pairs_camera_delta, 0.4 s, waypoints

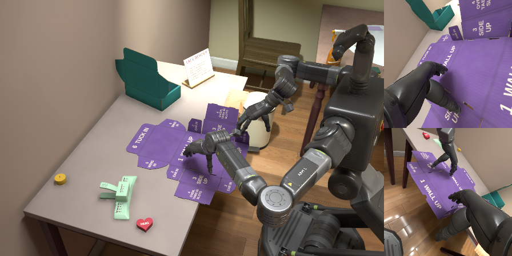R 256 12 1499, -1 77 64, -99 10 -13, 96, tips 15 -12 123, 21 106 124, 4 107 125, -13 107 121, -28 103 103. L 37 131 1444, -2 76 65, 57 54 -62, 96, tips 15 12 123, 21 -105 124, 4 -105 126, -12 -106 122, -28 -104 102. Base. Camera 1861, 2 -77 -64

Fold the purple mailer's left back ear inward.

R: position x=-70 y=+31 z=-12 rotation rx=+0.1 ry=+7.2 rz=+6.7 thumb thumb_x=+0 thumb_y=+0 thumb_z=+0 index index_x=+0 index_y=+0 index_z=+0 middle middle_x=+0 middle_y=+1 middle_z=+0 ring ring_x=+0 ring_y=+0 ring_z=+0 little little_x=+0 little_y=+2 little_z=-1 | L: position x=-40 y=+23 z=-37 rotation rx=-0.4 ry=+9.6 rz=+8.2 thumb thumb_x=+0 thumb_y=+0 thumb_z=+0 index index_x=+0 index_y=+0 index_z=+0 middle middle_x=+0 middle_y=-1 middle_z=+0 little little_x=+0 little_y=+0 little_z=+0 | base forward=+0 left=+0 turn_left=+0.0
